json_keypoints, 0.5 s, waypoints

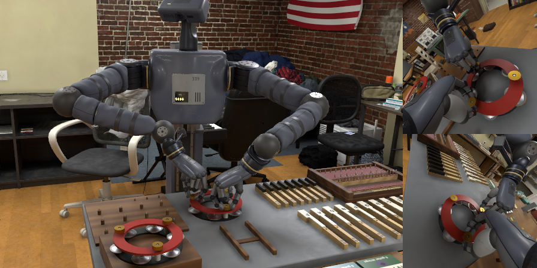R 450 2 46, -1 -1 -100, 48 88 -1, 17, tips 15 29 124, 23 62 125, 6 61 124, -10 41 57, -22 42 51. L 528 96 46, 0 0 -100, 15 99 0, 17, tips 16 -31 124, 24 -64 125, 6 -62 124, -10 -41 57, -22 -41 51. Base. Camera 1655 -98 584, -96 9 -27, 9 100 3
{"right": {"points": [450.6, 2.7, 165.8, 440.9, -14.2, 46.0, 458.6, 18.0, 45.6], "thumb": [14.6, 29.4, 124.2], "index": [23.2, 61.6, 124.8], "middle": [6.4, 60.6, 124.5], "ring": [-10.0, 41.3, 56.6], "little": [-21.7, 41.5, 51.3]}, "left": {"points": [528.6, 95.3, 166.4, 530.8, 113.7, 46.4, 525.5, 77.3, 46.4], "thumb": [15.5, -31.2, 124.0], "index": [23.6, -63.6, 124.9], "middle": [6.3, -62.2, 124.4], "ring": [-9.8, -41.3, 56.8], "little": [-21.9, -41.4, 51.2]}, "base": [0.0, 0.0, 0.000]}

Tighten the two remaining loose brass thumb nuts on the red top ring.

{"right": {"points": [450.8, 2.9, 166.9, 440.5, 0.0, 46.8, 461.5, 5.7, 46.9], "thumb": [16.5, 42.7, 120.3], "index": [22.4, 56.4, 123.4], "middle": [6.2, 54.8, 121.9], "ring": [-10.0, 42.6, 55.9], "little": [-21.1, 41.0, 51.7]}, "left": {"points": [527.9, 95.3, 166.7, 537.0, 102.4, 46.8, 518.8, 89.2, 46.7], "thumb": [16.8, -43.1, 120.8], "index": [22.7, -58.2, 123.3], "middle": [6.3, -57.3, 122.4], "ring": [-10.8, -43.7, 55.3], "little": [-21.4, -41.0, 51.0]}, "base": [-0.1, -0.1, 0.000]}
